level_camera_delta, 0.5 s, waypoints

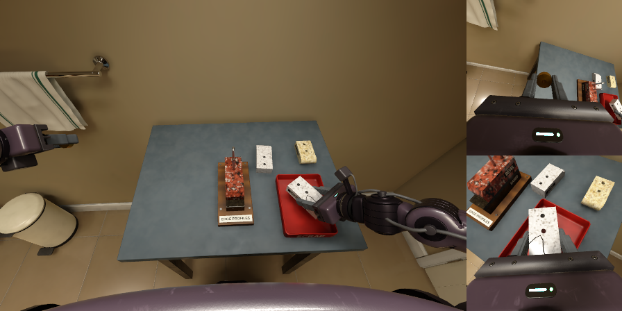R 222 563 272, -41 73 54, 80 0 61, 56. L -376 349 301, 15 71 69, 96 -27 6, 29. Base. Head -2 53. Camera 636, 0 80 60, 100 0 0

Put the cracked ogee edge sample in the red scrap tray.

R501546499500500500490 L500500500500500500471 B500500500
